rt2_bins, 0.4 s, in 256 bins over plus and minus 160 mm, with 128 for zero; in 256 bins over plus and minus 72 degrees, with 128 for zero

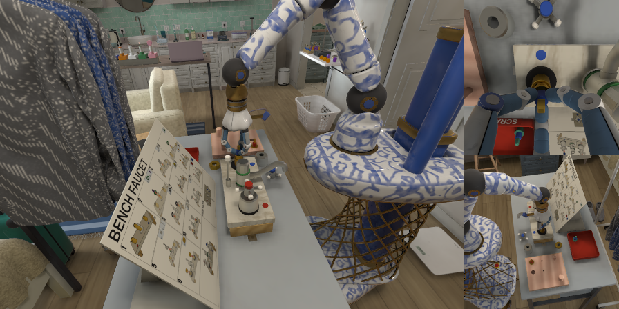R 470 86 123, -1 0 -100, 36 93 0, 12, tips 0 -14 145, 12 7 144, -12 7 145. Base. Camera 446 729 536, 6 -83 -56, -100 -4 -4

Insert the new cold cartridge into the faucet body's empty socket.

0 128 128 120 128 128 128 255 128 128 128 128 128 128 128 128 128 128 128 128
